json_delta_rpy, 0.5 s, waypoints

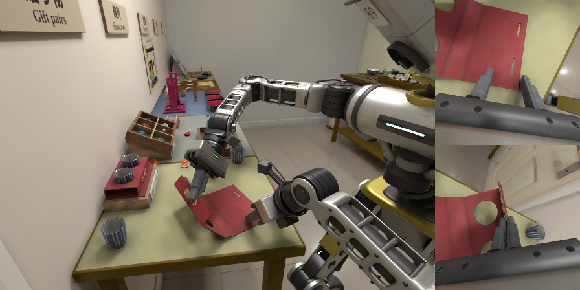R 531 -155 909, 59 60 -54, 64 7 77, 2. L 382 -108 837, 10 -63 -77, -99 -10 -4, 50. Base. Camera 636 265 1248, -33 -84 -44, -92 38 -3

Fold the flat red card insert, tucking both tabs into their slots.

{"right": {"position": {"x": -7.0, "y": -2.4, "z": 10.7}, "rotation": {"roll": 1.8, "pitch": 20.5, "yaw": 2.6}, "grip": 0.43}, "left": {"position": {"x": 0.1, "y": 2.0, "z": -12.6}, "rotation": {"roll": 1.4, "pitch": 1.4, "yaw": 0.3}, "grip": 0.45}, "base": {"forward": -0.2, "left": 0.0, "turn_left": 0.0}}
